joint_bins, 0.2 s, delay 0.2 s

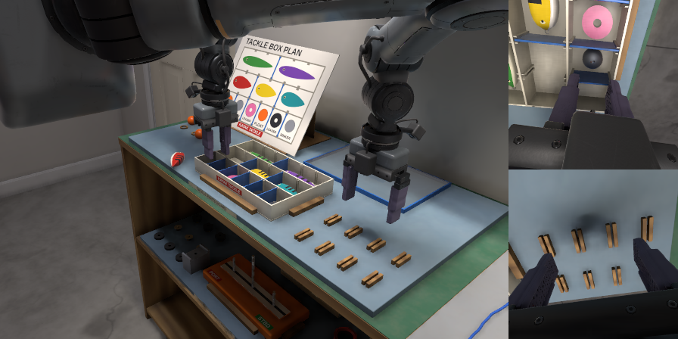R joints 103 50 -124 108 -65 1 -35, 447 -298 97, 0 0 -100, 1 -100 0, 93. L joints 92 26 -111 117 -71 -8 85, 369 102 86, 0 0 -100, -100 8 0, 35. Torso joints 565. Base. Camera -153 -692 510, 56 70 -45, 78 -62 1

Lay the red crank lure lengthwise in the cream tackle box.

128 128 128 128 128 128 128 251 131 147 122 138 130 125 88 141 128 128 128 128
